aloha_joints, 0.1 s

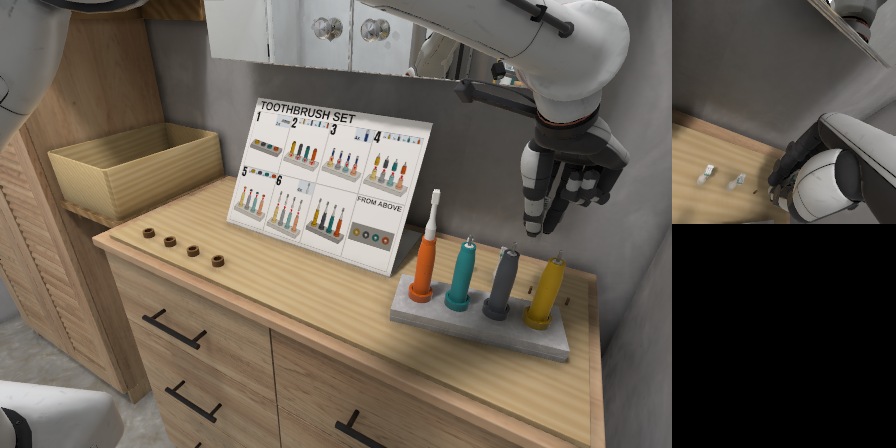R joints 62 37 69 8 44 -44, 477 -659 171, 1 -3 -100, 75 -66 3, 0, tips 21 56 176, 33 72 177, 9 80 178, -14 60 81, -31 59 74. Torso joints 520. Camera -77 -392 455, 87 9 -49, 11 -99 2
[1.090, 0.650, 1.209, 0.140, 0.773, -0.773, 0.00, 0.021, 0.056, 0.176, 0.033, 0.072, 0.177, 0.009, 0.080, 0.178, -0.014, 0.060, 0.081, -0.031, 0.059, 0.074, 0.520]

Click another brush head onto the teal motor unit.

[1.057, 0.524, 1.376, -0.001, 0.667, -0.473, 0.00, 0.021, 0.061, 0.174, 0.033, 0.070, 0.177, 0.009, 0.077, 0.176, -0.014, 0.060, 0.080, -0.031, 0.059, 0.073, 0.520]
